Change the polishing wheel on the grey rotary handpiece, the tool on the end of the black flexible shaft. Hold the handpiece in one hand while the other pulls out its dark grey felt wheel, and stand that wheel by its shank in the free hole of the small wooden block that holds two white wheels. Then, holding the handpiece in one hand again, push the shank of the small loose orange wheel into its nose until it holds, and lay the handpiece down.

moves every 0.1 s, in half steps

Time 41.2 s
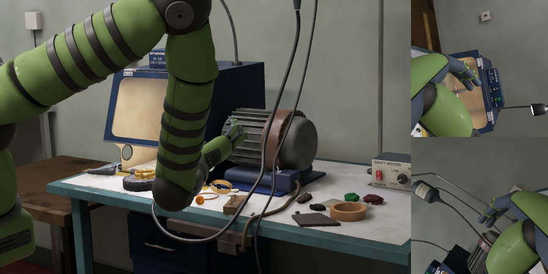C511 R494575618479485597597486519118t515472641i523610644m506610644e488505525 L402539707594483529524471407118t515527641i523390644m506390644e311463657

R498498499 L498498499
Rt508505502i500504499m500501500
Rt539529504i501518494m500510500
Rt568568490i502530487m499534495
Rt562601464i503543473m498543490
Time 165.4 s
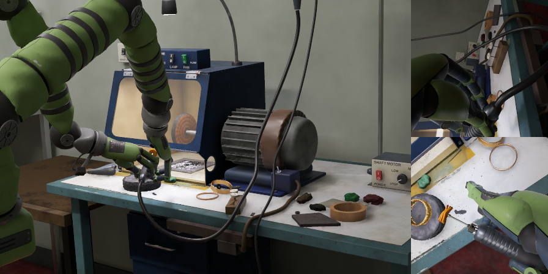C511 R447616716431558542569571516000t573612591i522580622m505584630e453507612 L451618700532566568405519527020t515477647i522441644m506442643e387498637

R564454464 Lt503475499i498520492m500506498
R567446459 Lt503479499i498518493m500505498
R564446459
R547458471
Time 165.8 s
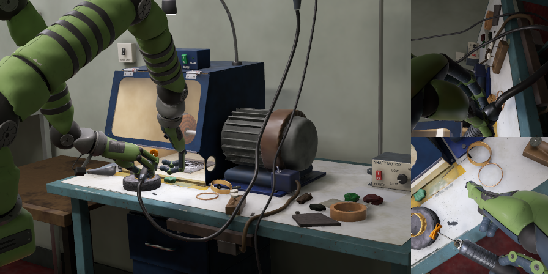C511 R457609710431558543569571516000t573612591i522580622m505584630e458502605 L451618699532566568405519527021t515477647i523440645m507442644e387498637

R524476483
hold
hold
hold
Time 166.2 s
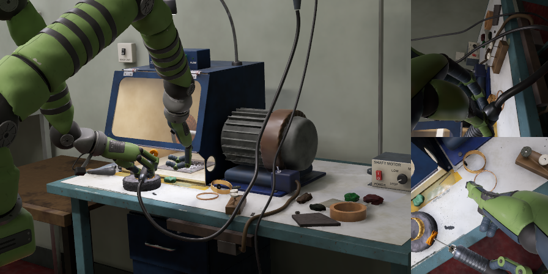C511 R460606708431558542569571516000t573612591i522580622m505584630e460501603 L451618699532566568405519527021t515477647i523440645m507442644e387498637

R520476478 L507510517495504504500
R542454456 L515524537487508508500e494520551
R557438435 L522534556482510512500
R553438423 L524538560479512512500
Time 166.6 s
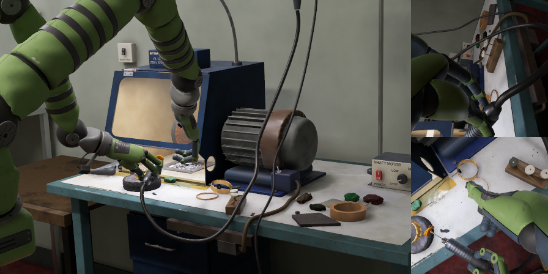C511 R467600701431558543569571515000t573612591i522580622m505584630e462497597 L454622705532571563406516529021t515477647i523440645m507442644e386500643

R547446414 L524538563479512512500
R538452407 L524538563479514512500
R534456402 L523538562479512512500t503479500
R531458400 L521536558482512512500
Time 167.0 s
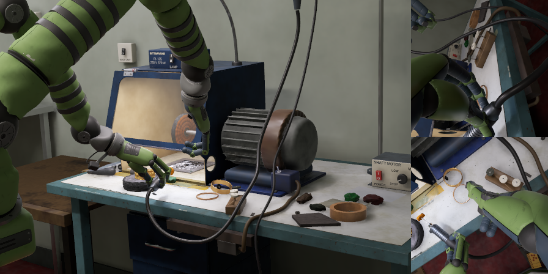C511 R474592687431558543569570516000t573612591i522580622m505584630e465489585 L458630714530580552407513534021t515477647i523440645m507442644e382506658

R529458398 L516532547487508508500
R529458398 L511528534491506506500
R529458398 L508526520
R528460403 L505526511
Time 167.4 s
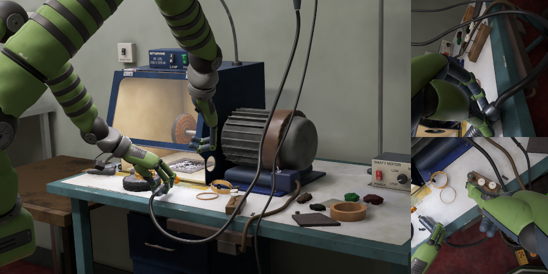C511 R479586671431558543569571516000t573612591i522580622m505584630e465482571 L460635719529584546408511536021t515477647i523440645m507442644e379513668

R518472428 L504524508498500499500t503479499
L504522505
L501516503
L499508502
